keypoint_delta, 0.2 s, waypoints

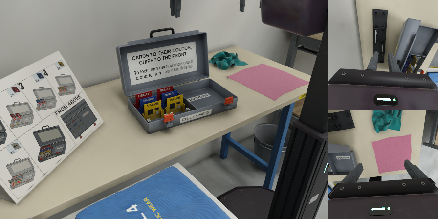R 386 309 1342, 0 100 0, 86 0 52, 110. L 47 323 1289, 0 100 0, 54 0 -84, 25. Base. Camera 638, 0 53 85, 100 0 0

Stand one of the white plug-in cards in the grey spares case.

R499500499 L491520529498500502498500502 B500500500
